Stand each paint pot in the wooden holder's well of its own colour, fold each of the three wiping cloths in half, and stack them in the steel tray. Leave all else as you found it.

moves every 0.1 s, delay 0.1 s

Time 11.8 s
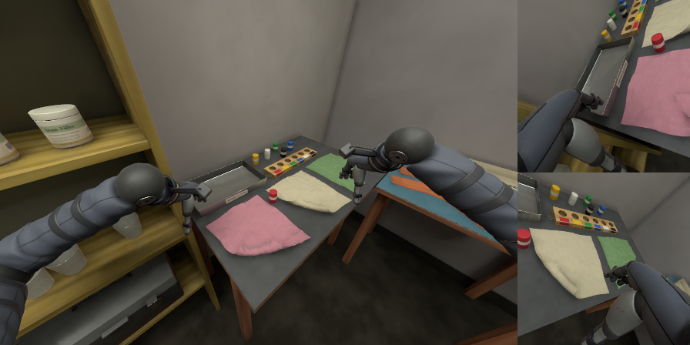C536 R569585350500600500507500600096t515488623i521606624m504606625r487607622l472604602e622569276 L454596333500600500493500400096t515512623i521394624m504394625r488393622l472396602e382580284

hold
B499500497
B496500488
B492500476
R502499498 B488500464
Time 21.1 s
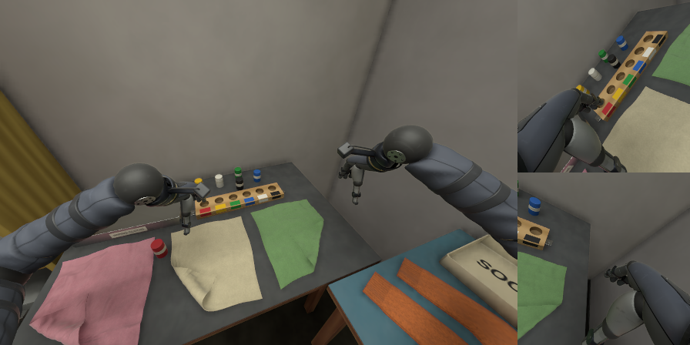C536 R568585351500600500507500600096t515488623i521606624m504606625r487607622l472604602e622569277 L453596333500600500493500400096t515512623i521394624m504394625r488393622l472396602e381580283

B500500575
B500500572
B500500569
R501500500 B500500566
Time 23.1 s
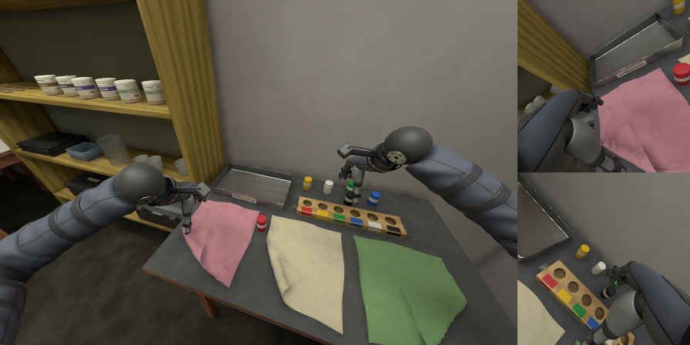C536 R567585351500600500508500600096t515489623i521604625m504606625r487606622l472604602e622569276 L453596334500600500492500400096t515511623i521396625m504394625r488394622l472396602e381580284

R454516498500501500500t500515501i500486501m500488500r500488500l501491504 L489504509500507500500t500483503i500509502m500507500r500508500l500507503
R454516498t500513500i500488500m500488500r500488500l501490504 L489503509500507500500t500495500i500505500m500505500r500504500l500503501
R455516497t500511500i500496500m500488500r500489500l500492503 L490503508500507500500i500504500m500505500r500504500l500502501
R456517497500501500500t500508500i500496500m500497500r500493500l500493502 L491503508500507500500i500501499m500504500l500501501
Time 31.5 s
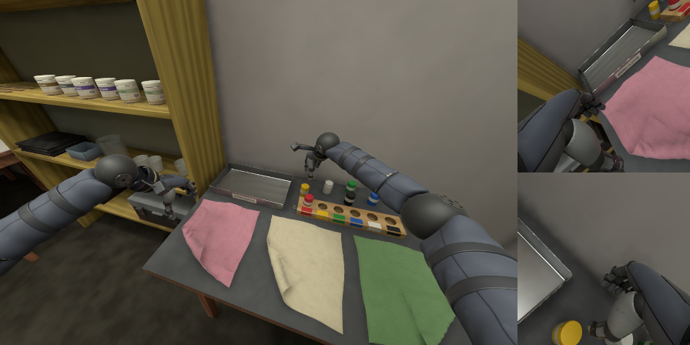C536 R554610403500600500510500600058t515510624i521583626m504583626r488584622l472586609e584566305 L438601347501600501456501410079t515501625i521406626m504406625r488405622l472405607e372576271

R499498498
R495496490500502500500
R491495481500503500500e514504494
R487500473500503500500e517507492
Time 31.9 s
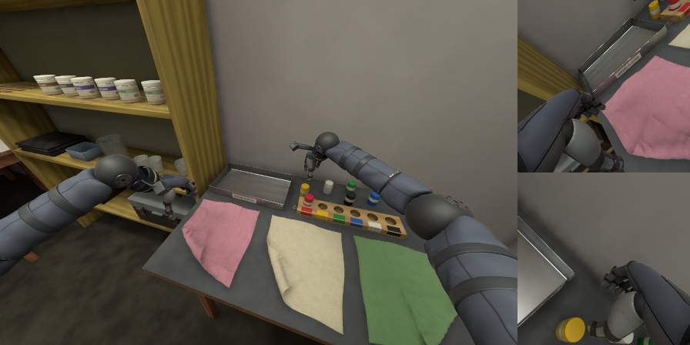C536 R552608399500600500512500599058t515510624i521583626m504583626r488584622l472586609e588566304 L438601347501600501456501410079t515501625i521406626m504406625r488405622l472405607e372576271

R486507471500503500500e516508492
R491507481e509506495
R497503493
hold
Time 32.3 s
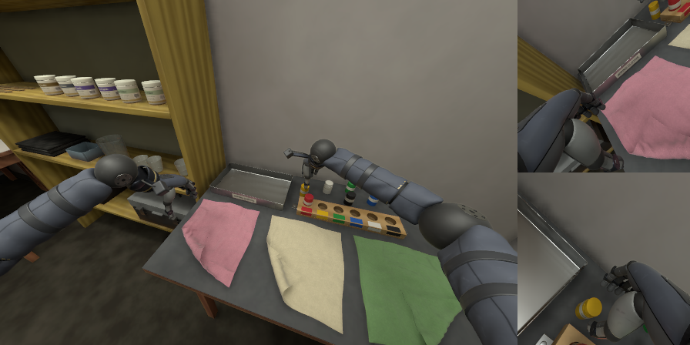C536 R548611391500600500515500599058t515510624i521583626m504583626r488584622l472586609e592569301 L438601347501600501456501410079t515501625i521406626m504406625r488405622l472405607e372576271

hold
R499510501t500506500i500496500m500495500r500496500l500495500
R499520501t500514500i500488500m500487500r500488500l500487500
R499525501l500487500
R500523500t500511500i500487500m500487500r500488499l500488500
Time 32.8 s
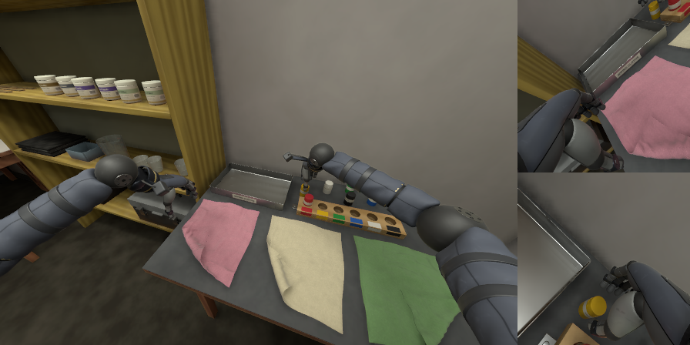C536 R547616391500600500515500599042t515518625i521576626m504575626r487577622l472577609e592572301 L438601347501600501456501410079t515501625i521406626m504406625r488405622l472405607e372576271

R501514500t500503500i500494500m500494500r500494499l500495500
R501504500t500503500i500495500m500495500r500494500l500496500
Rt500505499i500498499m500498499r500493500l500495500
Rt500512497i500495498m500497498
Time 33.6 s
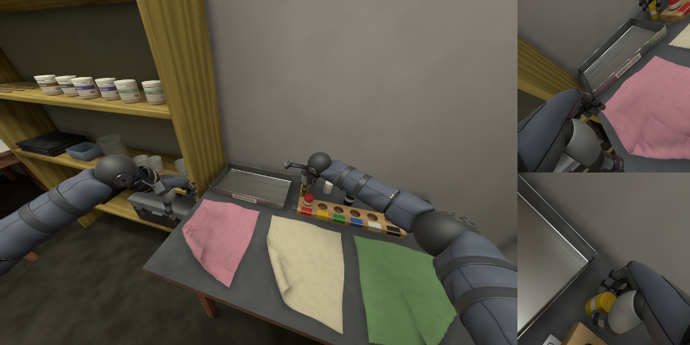C536 R547621391500600500515500599026t516526624i521566625m504569625r488562621l472565609e591573301 L438601347501600501456501410079t515501625i521406626m504406625r488405622l472405607e372576271

R500472500500499500500
R500465500500498500500t500511498
R501466498500497500500
R506471489500497500500
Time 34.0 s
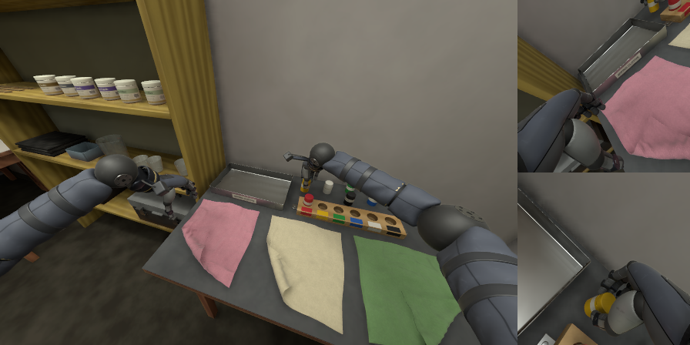C536 R548610391500600500513500599027t516525624i521565625m504568626r488561621l473563609e593567301 L438601347501600501456501410079t515501625i521406626m504406625r488405622l472405607e372576271

R513478478500497500500t500513497
R520487468500497500500t500514496m500493497
R522496462499497501500
R522505462499497501500t500513497
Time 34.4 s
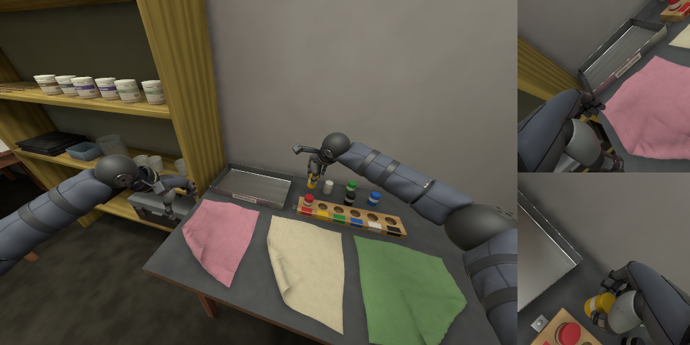C536 R554602380500600501508499600026t516526624i521565625m504568626r488561621l473563609e607565293 L438601347501600501456501410079t515501625i521406626m504406625r488405622l472405607e372576271

R519512467500497500500i500494499
R512521479t500514496i500493498
R505525491t499512497i499494499
R501517498499500500500t499509498i499496499m500494498
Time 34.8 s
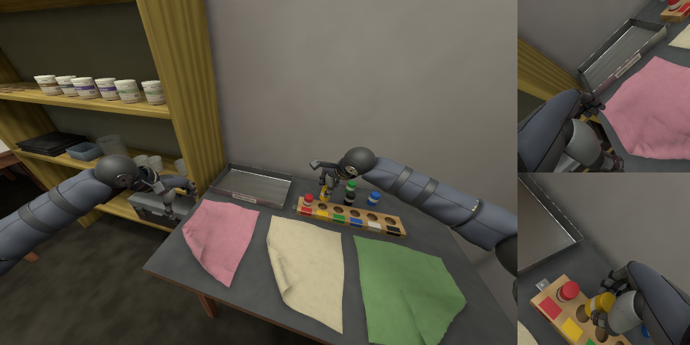C536 R561607369500600501505499600026t516525624i522565625m504568626r488561621l473563609e615568285 L438601347501600501456501410079t515501625i521406626m504406625r488405622l472405607e372576271

hold
hold
R500500500
R500501500
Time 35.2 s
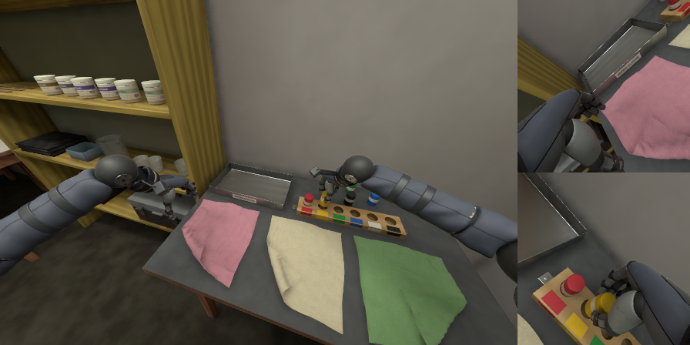C536 R561611368500600500505500600027t515525624i521565625m503568626r488561621l473563609e615570284 L438601347501600501456501410079t515501625i521406626m504406625r488405622l472405607e372576271

R499506500
R499510500
R500512500
R500512500
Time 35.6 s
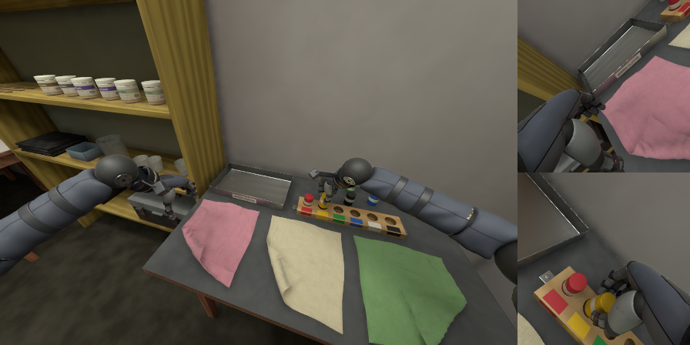C536 R561614368500600500505500600027t515525624i521565625m503568626r488561621l473563609e615571284 L438601347501600501456501410079t515501625i521406626m504406625r488405622l472405607e372576271

R500512499
R500511499
R500507500
R500502500
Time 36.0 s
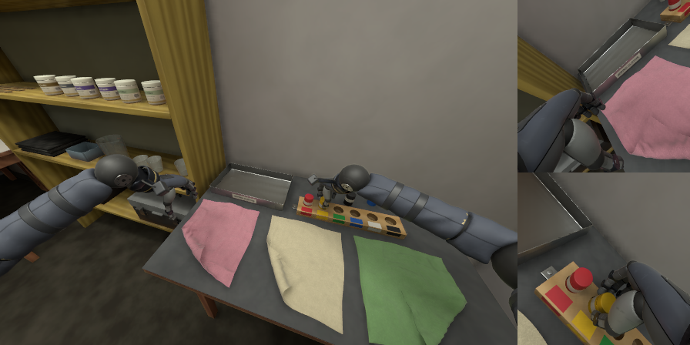C536 R561619368500600500505500600027t515525624i521565625m503568626r488561621l473563609e615573284 L438601347501600501456501410079t515501625i521406626m504406625r488405622l472405607e372576271

Rt499511498
Rt499510498
Rt500508498i500497499m501496498
Rt500503500i500499500m500499500
R500500500t500499500i500501500m500501500r500501500l500501500
R500499500t500498500i500502500m500502500r500503500l500503500
R500499500t500497500i500503500m500503500r500504500l500504500
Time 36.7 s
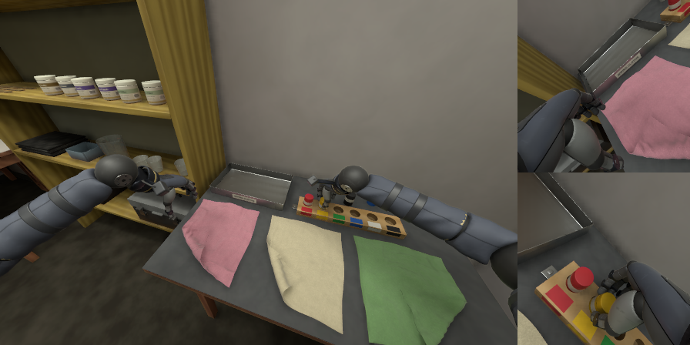C536 R561619368500600500505500600029t515524624i521566625m503569626r488561621l473563609e615573284 L438601347501600501456501410079t515501625i521406626m504406625r488405622l472405607e372576271

R500498500t500496500i500504500m500504500r500505500l500505500
R500496500t500489500i500513500m500511500r500513500l500515500
R500488500500501500500t500489500i500514500m500512500r500519500l499519500
R501479501l500515500
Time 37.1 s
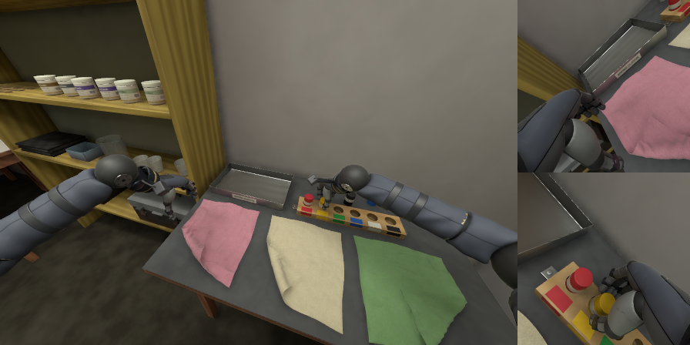C536 R561618368500600500505500600045t515516624i521575625m503577626r487571622l473575610e615573284 L438601347501600501456501410079t515501625i521406626m504406625r488405622l472405607e372576271

R502474504500501500500i500505500
R505474510500502500500
R512483523500502500500
R518495536500502500500
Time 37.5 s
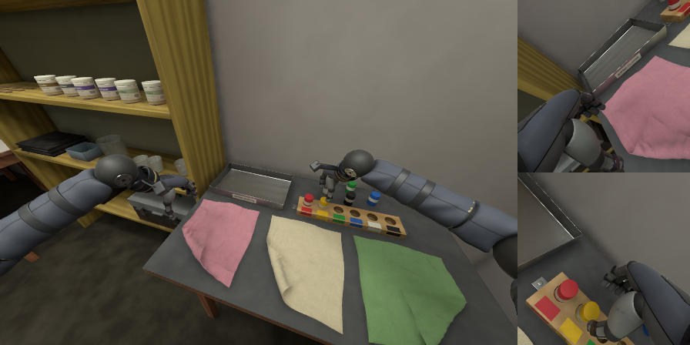C536 R564607374500600500508500600058t515510624i521583625m503583626r487583621l473586609e613567287 L438601347501600501456501410079t515501625i521406626m504406625r488405622l472405607e372576271

R520503541
R521505541500501500500
R519508537
R516510532
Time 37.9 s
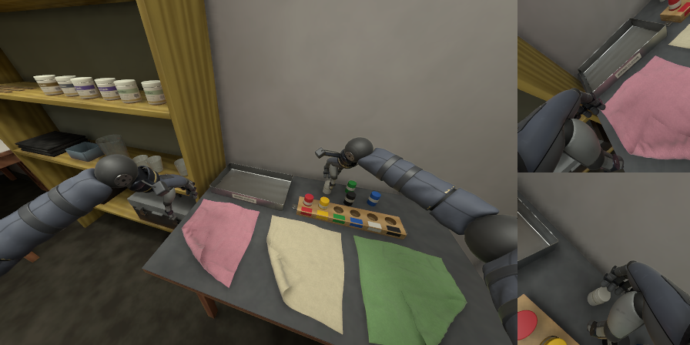C536 R572609391499600499510501600058t515510624i521583625m503584626r487583621l473586609e604567294 L438601347501600501456501410079t515501625i521406626m504406625r488405622l472405607e372576271

R510507519
hold
R501500500
hold
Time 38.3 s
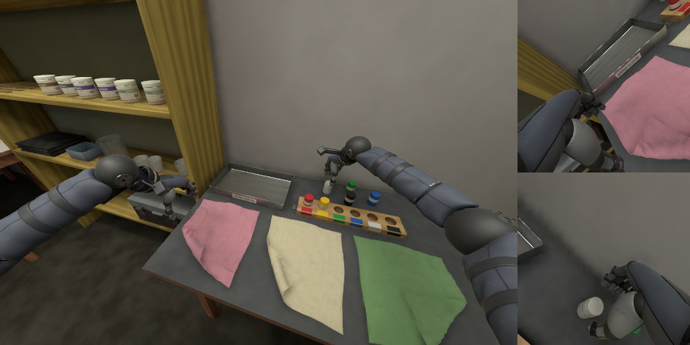C536 R575611396500600499510501600058t515510624i521583625m503584626r487583621l473586609e601567297 L438601347501600501456501410079t515501625i521406626m504406625r488405622l472405607e372576271

R500502500t500506500i500496500m501495500r500496500l500497500
R500511501t500514500i500488500m501488500r500488500l500489500
R500520502i500488500m500487500r500488500l500489500
R501524502t500511500i500488500m500487500r500488500l500490500
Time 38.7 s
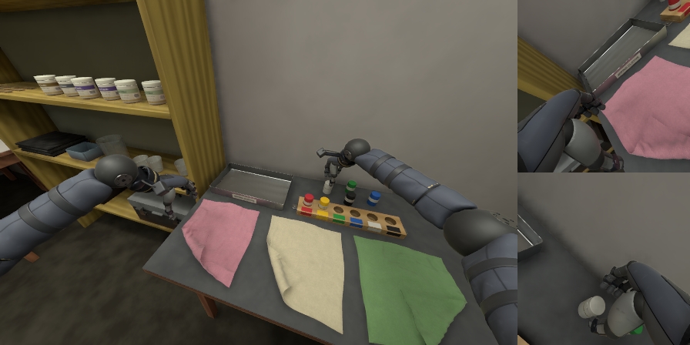C536 R575615397500600499510501600037t515521625i521573625m504573626r487574621l472576610e600569297 L438601347501600501456501410079t515501625i521406626m504406625r488405622l472405607e372576271

R501522501t500501500i500499500m500499500l500493500
R500514499t500506498i500496499m500498499r500494500l500493500
Rt501513496i500494498m500497498
Rt501516496i500492498m500495498
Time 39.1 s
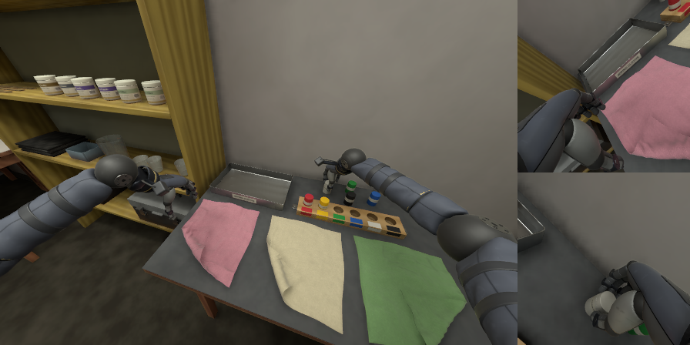C536 R575621397500600499510501600029t515525624i521569625m504570625r487566621l472569610e600572297 L438601347501600501456501410079t515501625i521406626m504406625r488405622l472405607e372576271

Rt501513497
Rt500508499i499495499r500499500l500499500
Rm500494499
R500497500
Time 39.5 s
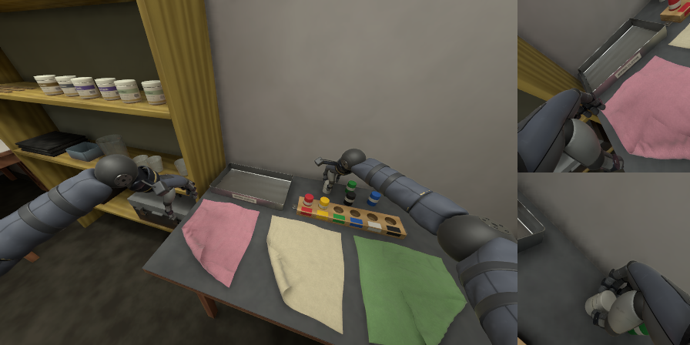C536 R575621397500600500510500600028t515526624i521568625m504570625r488565621l472567610e600572296 L438601347501600501456501410079t515501625i521406626m504406625r488405622l472405607e372576271

R500484500t500510498i500494499r500499500l500499500
R500470500e502490501
R502463497e505488499
R505466492500499500500
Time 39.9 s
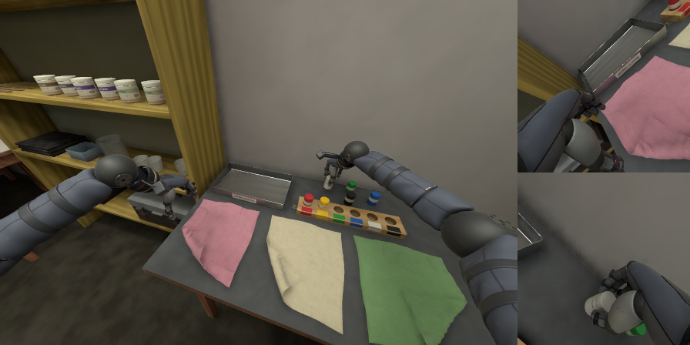C536 R575611396500600500510500600027t515526624i521567625m503570626r488564621l472566610e601568296 L438601347501600501456501410079t515501625i521406626m504406625r488405622l472405607e372576271

R514476479t500512497i500493499m501494498r500499500l500499500
R524489465500499500500t500514496m501493498
R529496458500499500500t501516496i499492498
R529499456500498500500
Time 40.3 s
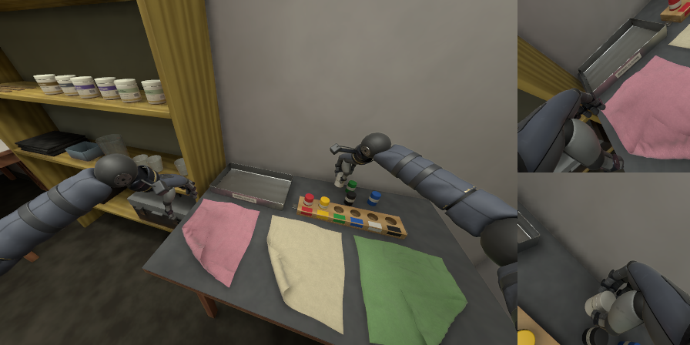C536 R583604386500600500508500600027t515526624i522567625m504570626r488563621l472565610e611566290 L438601347501600501456501410079t515501625i521406626m504406625r488405622l472405607e372576271

R528501457
R528501457
R528502457499499501500
R527504459
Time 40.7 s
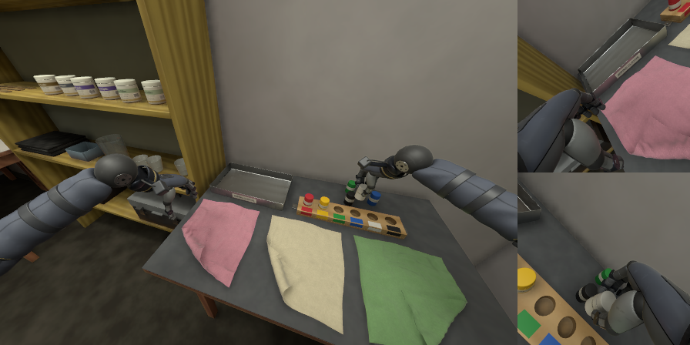C536 R597604364500600501506499600027t515527624i521567625m504570626r488563621l472565610e629565266 L438601347501600501456501410079t515501625i521406626m504406625r488405622l472405607e372576271

R519514470499499500500
R511523483t500512497i500493498
R504518494t500510498i500494499m500494498
R501506499
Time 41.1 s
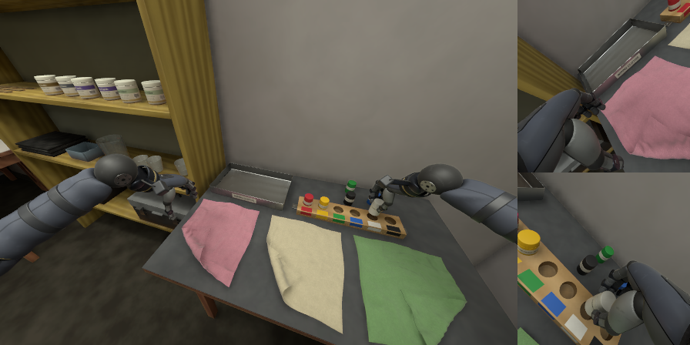C536 R603611355500600500505500600027t515526624i521567625m504570626r488563621l472565610e633566257 L438601347501600501456501410079t515501625i521406626m504406625r488405622l472405607e372576271

hold
hold
hold
R500505499
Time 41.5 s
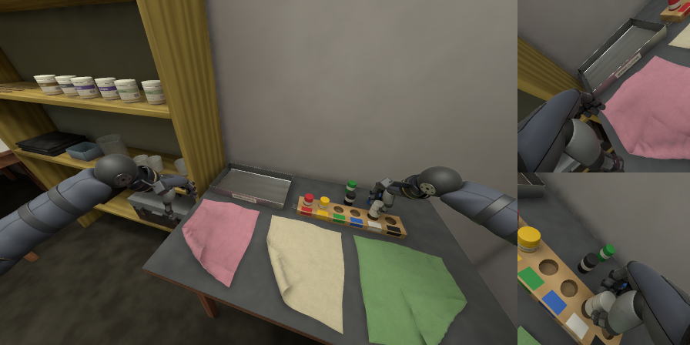C536 R603611355500600500505500600027t515526624i521567626m504569626r488563621l472565610e633566257 L438601347501600501456501410079t515501625i521406626m504406625r488405622l472405607e372576271

R501511498
R501513498
R500512500
R500512500
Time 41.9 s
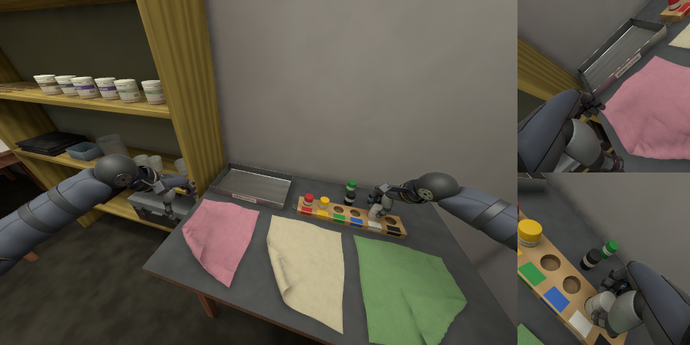C536 R603616355500600500505500600027t515526624i521567626m504569626r488563621l472565610e633567256 L438601347501600501456501410079t515501625i521406626m504406625r488405622l472405607e372576271

R500511500
R500506500
R500502500
hold
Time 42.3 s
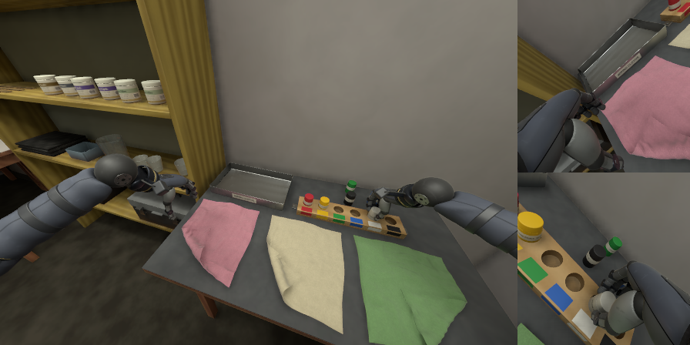C536 R603619355500600500505500600027t515526624i521567625m504569626r488563621l472565610e633568256 L438601347501600501456501410079t515501625i521406626m504406625r488405622l472405607e372576271

hold
R500501500t500505499i500498499m500497499
R500500500t500501500i500500501m500500501
Rt500498500i500502500m500502500r500502500l500502500
R500499500t500497500i500503500m500503500r500503500l500503500
Rt500496499i500504499m500504499r500505500l500505500
R500496500t500493500i500508500m500507500r500510500l500511500
R500486500t500487500i500513500m500512500r500517500l499518500
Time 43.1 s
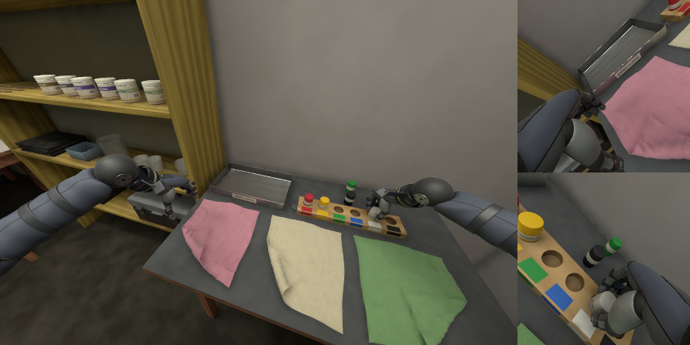C536 R603619355500600500505500600034t515523624i521570625m503572626r488566621l472568610e633568256 L438601347501600501456501410079t515501625i521406626m504406625r488405622l472405607e372576271

R499475501500501500500m501509500r500515500l500515500
R495472509500502500500t500493500r500510500
R491476519500502500500
R485488533500502500500
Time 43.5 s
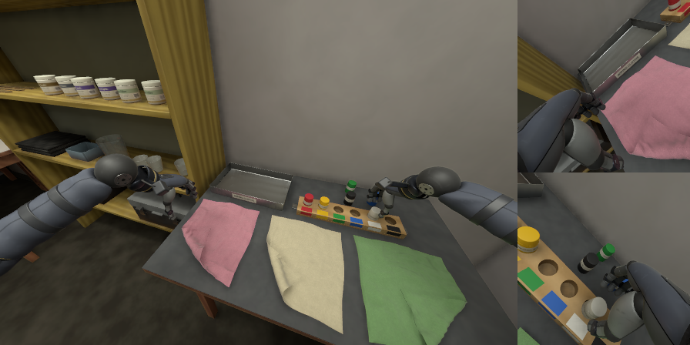C536 R602609358500600500507500600058t515510624i521583625m504583626r487583622l472586610e631566261 L438601347501600501456501410079t515501625i521406626m504406625r488405622l472405607e372576271

R480500543500503500500
R478509544
R481511538
R490507521
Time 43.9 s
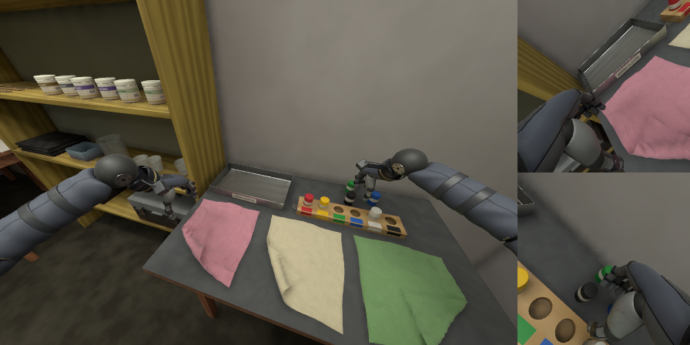C536 R593609375499600499510501599058t515510624i521583625m504583625r487584622l472586610e621569278 L438601347501600501456501410079t515501625i521406626m504406625r488405622l472405607e372576271

R498502506
hold
hold
R500511500t500505500i500496500m500496500r500496500l501497500
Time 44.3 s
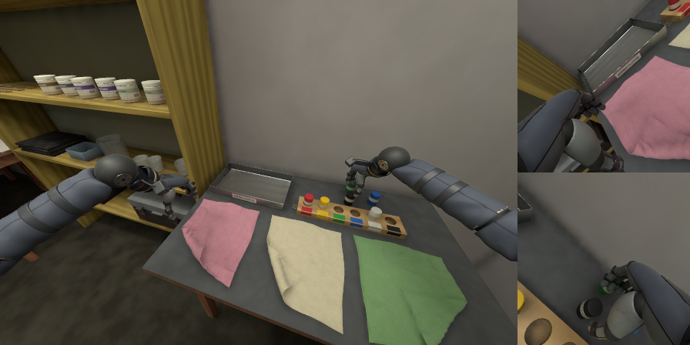C536 R592610379500600500510500599058t515510624i521583625m504583625r487584622l472586610e619569280 L438601347501600501456501410079t515501625i521406626m504406625r488405622l472405607e372576271

R500521500t500513500i500488500m500488500r500488500l501489500
R500525500i500488500m500488500r500488500
R501523500t500511500i500488500m500488500r500488500l500491499
R500514500t500509500i500494500m500494500r500495500l500491499
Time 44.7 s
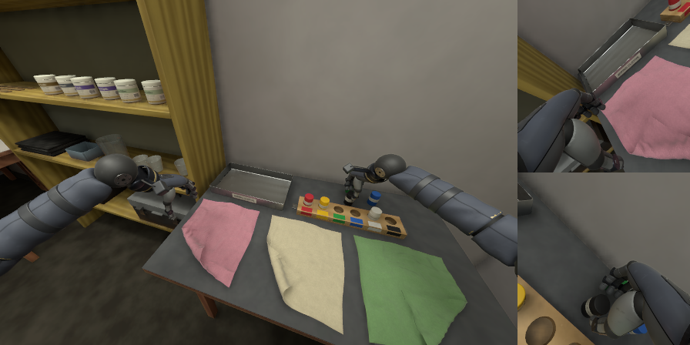C536 R592618379500600500510500599039t515520624i521573626m504574626r487574622l473577610e619572279 L438601347501600501456501410079t515501625i521406626m504406625r488405622l472405607e372576271

Rt500503500i500495500m500494500r500495500l500496500
Rt500501499i500498499m500499499r500494500l500493500
Rt501507498i500495499m500497499
Rt502515496i499493498m500496498
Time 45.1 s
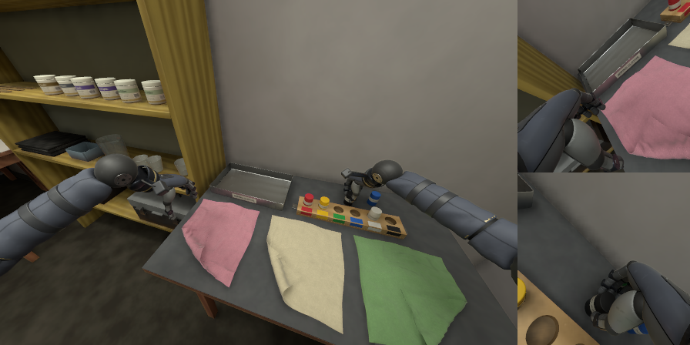C536 R592621379500600500510500599029t515523625i521567626m504569626r487566622l473569609e619573279 L438601347501600501456501410079t515501625i521406626m504406625r488405622l472405607e372576271

Rt502514497
R500497500t501511498m500495499r500498500l500498500
R500483500
R501467500500499500500
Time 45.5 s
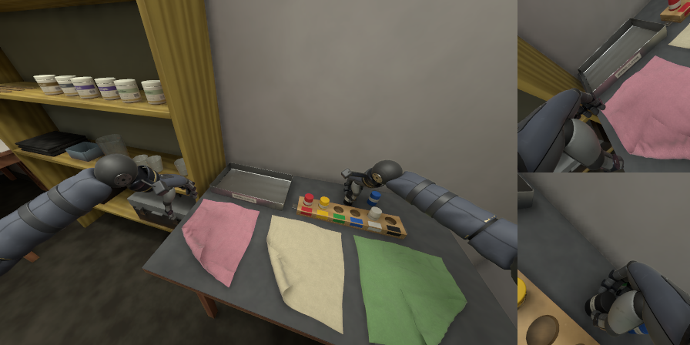C536 R592621379500600500510500599027t515525624i521567625m504569625r487563622l473565609e619573279 L438601347501600501456501410079t515501625i521406626m504406625r488405622l472405607e372576271

R502460498i500494499
R505463494500499500500t500512497
R516474481500498500500t500513497i500493498m500494498
R529486468t501515496i500492498
